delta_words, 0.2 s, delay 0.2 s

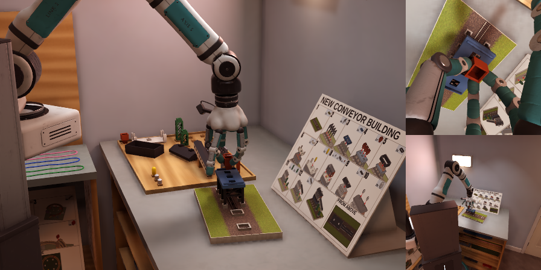R 57 538 1491, 2 100 4, 98 -1 -19, 20, tips 0 -17 147, 98 -32 140, 12 17 147, -10 14 146, -98 -31 140. Base. Camera 661, -1 30 95, 100 2 0

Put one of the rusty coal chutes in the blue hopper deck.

R left 2 down 3 away 1 tipnear 1 close 15t500505498i500500500m497494497r501500500l500500500 B500500500
